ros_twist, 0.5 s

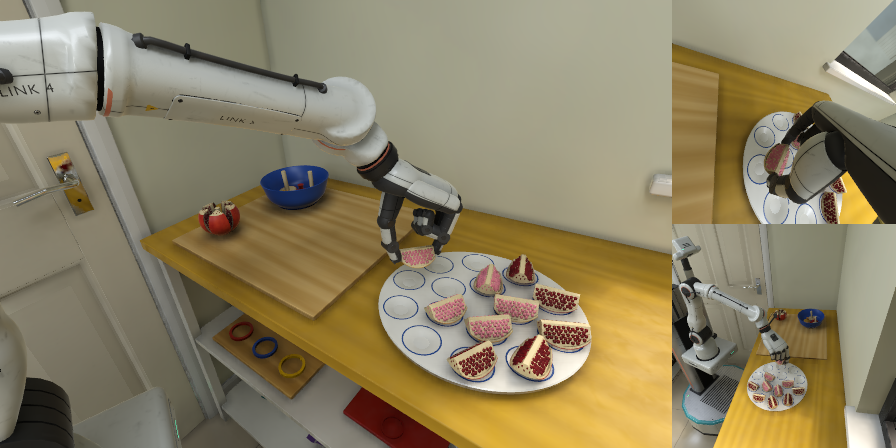R 660 42 88, -2 0 -100, 96 -28 -2, 37, tips 21 27 176, 22 106 178, 9 64 89, -15 61 79, -31 60 72. Base. Camera 282 -365 452, 41 77 -48, 86 -51 -9

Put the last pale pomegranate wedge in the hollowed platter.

twist: {linear: {x: 0.060, y: -0.085, z: -0.078}, angular: {x: 0.01, y: 0.02, z: 0.37}}
gripper: {position: 0.022}
thumb: {thumb_x: 0.000, thumb_y: 0.000, thumb_z: 0.000}
index: {index_x: 0.000, index_y: 0.000, index_z: 0.000}
middle: {middle_x: 0.000, middle_y: 0.000, middle_z: 0.000}
ring: {ring_x: 0.000, ring_y: 0.000, ring_z: 0.000}
little: {little_x: 0.000, little_y: 0.000, little_z: 0.000}
cmd_vel: {linear: {x: 0.000, y: 0.000}, angular: {z: 0.000}}
